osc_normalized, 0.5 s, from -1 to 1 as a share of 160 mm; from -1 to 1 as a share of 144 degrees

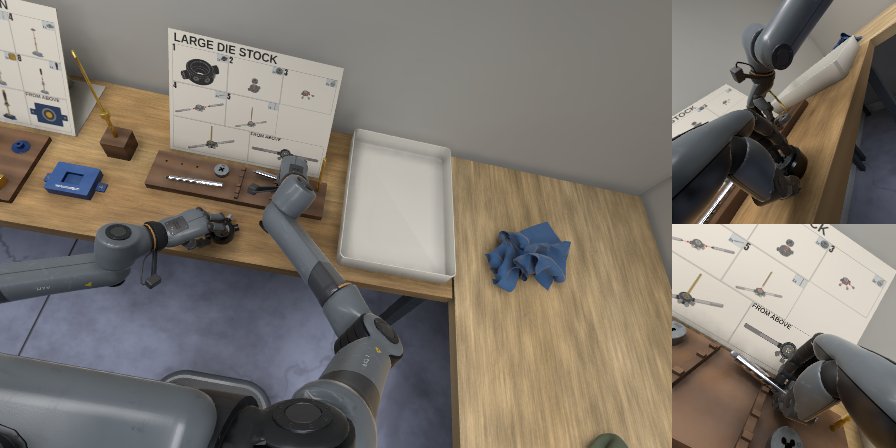R 677 -100 41, 21 15 -97, 98 1 21, 7, tips 17 35 123, 25 59 124, 6 58 124, -13 40 63. L 481 29 31, 33 -29 -90, -63 64 -44, 29, tips 18 -25 124, 26 -69 125, 6 -70 125, -13 -40 66. Base. Camera 112 -178 882, 48 -8 -87, 15 -97 18

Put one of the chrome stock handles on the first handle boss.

[0.000, 0.000, 0.000, 0.000, 0.000, 0.000, 1.00, 0.000, 0.000, 0.000, 0.000, 0.000, 0.000, 0.000, 0.000, 0.000, 0.000, 0.003, -0.019, 0.022, 0.024, 0.000, 0.001, 0.001, -0.105, 0.42, -0.008, -0.002, 0.001, 0.000, 0.000, 0.000, 0.000, 0.000, 0.000, 0.000, 0.000, 0.000, 0.000, 0.000, 0.000]
